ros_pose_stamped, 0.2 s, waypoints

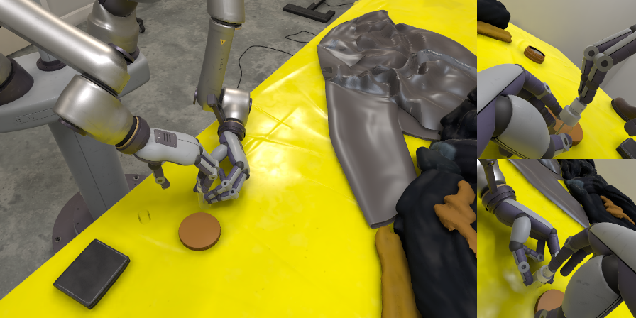R 593 114 103, 1 4 -100, 37 93 4, 57, tips 17 14 137, 26 87 138, 6 89 138, -15 89 133. L 596 155 42, 25 -91 -32, -97 -23 -10, 19, tips 17 -35 136, 24 -72 138, 6 -71 137, -11 -28 70. Camera 1065 -52 684, -58 36 -73, 52 85 0
right_pose: {position: {x: 0.5930, y: 0.1143, z: 0.1029}, orientation: {x: 0.188, y: 0.982, z: 0.019, w: 0.003}}
right_gripper: {position: 0.0571}
right_thumb: {thumb_x: 0.0167, thumb_y: 0.0142, thumb_z: 0.1367}
right_index: {index_x: 0.0257, index_y: 0.0866, index_z: 0.1376}
right_middle: {middle_x: 0.0055, middle_y: 0.0890, middle_z: 0.1379}
right_ring: {ring_x: -0.0152, ring_y: 0.0893, ring_z: 0.1335}
left_pose: {position: {x: 0.5959, y: 0.1553, z: 0.0420}, orientation: {x: 0.621, y: -0.526, z: 0.480, w: 0.327}}
left_gripper: {position: 0.0195}
left_thumb: {thumb_x: 0.0174, thumb_y: -0.0352, thumb_z: 0.1363}
left_index: {index_x: 0.0243, index_y: -0.0719, index_z: 0.1379}
left_middle: {middle_x: 0.0055, middle_y: -0.0706, middle_z: 0.1373}
left_ring: {ring_x: -0.0110, ring_y: -0.0280, ring_z: 0.0705}

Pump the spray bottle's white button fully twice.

right_pose: {position: {x: 0.5916, y: 0.1117, z: 0.0896}, orientation: {x: 0.189, y: 0.982, z: 0.000, w: 0.001}}
right_gripper: {position: 0.0586}
right_thumb: {thumb_x: 0.0168, thumb_y: 0.0143, thumb_z: 0.1367}
right_index: {index_x: 0.0257, index_y: 0.0897, index_z: 0.1390}
right_middle: {middle_x: 0.0055, middle_y: 0.0889, middle_z: 0.1379}
right_ring: {ring_x: -0.0151, ring_y: 0.0894, ring_z: 0.1334}
left_pose: {position: {x: 0.5951, y: 0.1551, z: 0.0404}, orientation: {x: 0.622, y: -0.526, z: 0.479, w: 0.328}}
left_gripper: {position: 0.0051}
left_thumb: {thumb_x: 0.0185, thumb_y: -0.0750, thumb_z: 0.1163}
left_index: {index_x: 0.0223, index_y: -0.0476, index_z: 0.1287}
left_middle: {middle_x: 0.0055, middle_y: -0.0503, middle_z: 0.1276}
left_ring: {ring_x: -0.0109, ring_y: -0.0282, ring_z: 0.0702}
